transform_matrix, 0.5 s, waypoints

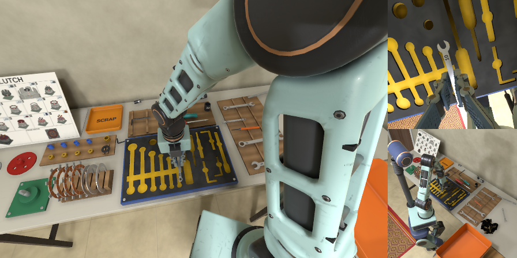R 253 299 92, 0 -1 -100, 42 -91 1, 9. Base. Camera -9 157 680, 58 18 -80, 30 -96 0
matrix: 0.908 0.419 0.000 0.253 0.419 -0.908 -0.011 0.299 -0.005 0.010 -1.000 0.092; gripper: 0.009
base: 0.000 0.000 0.000

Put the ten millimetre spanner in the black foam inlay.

matrix: 0.885 0.465 -0.001 0.234 0.465 -0.885 -0.002 0.333 -0.002 0.001 -1.000 0.063; gripper: 0.000
